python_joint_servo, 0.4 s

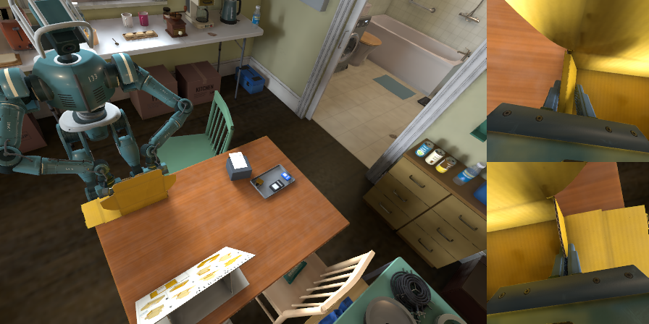R joints 75 19 -108 93 48 -65 -93, 490 -44 18, 40 1 -92, 3 -100 1, 3. L joints 57 42 -86 103 32 -67 -114, 508 173 32, 51 1 -86, -9 -99 -7, 28. Torso joints 395. Base. Camera 1241 -15 1147, -47 46 -76, 55 82 16
right.servo_j([1.301, 0.336, -1.887, 1.616, 0.837, -1.139, -1.623])
right.gripper.move(0.003)
left.servo_j([0.997, 0.734, -1.496, 1.801, 0.558, -1.176, -1.995])
left.gripper.move(0.028)
torso.move(0.395)
base.move(0.000, 0.000, 0.000)

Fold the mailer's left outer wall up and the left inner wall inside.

right.servo_j([1.287, 0.342, -1.896, 1.606, 0.831, -1.108, -1.639])
right.gripper.move(0.000)
left.servo_j([0.988, 0.744, -1.497, 1.782, 0.576, -1.137, -2.011])
left.gripper.move(0.016)
torso.move(0.393)
